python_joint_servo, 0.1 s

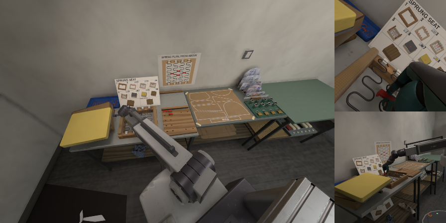R joints -13 80 87 -27 -52 48, 701 90 904, 0 -1 -100, 91 -40 0, 0, tips 15 40 121, 16 61 122, 7 32 71, -7 29 64, -17 31 57. Torso joints 706. Base. Camera 20 132 1682, 55 -34 -76, -52 -85 0
arm.servo_j([-0.219, 1.390, 0.087, -0.475, -0.906, 0.838])
arm.gripper.move(0.000)
arm.move_thumb(0.015, 0.040, 0.121)
arm.move_index(0.016, 0.061, 0.122)
arm.move_middle(0.007, 0.032, 0.071)
arm.move_ring(-0.007, 0.029, 0.064)
arm.move_little(-0.017, 0.031, 0.057)
torso.move(0.706)
base.move(0.000, 0.000, 0.000)

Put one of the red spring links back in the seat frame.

arm.servo_j([-0.228, 1.390, 0.090, -0.475, -0.908, 0.846])
arm.gripper.move(0.001)
arm.move_thumb(0.017, 0.056, 0.114)
arm.move_index(0.018, 0.047, 0.118)
arm.move_ring(-0.008, 0.029, 0.063)
arm.move_little(-0.016, 0.031, 0.057)
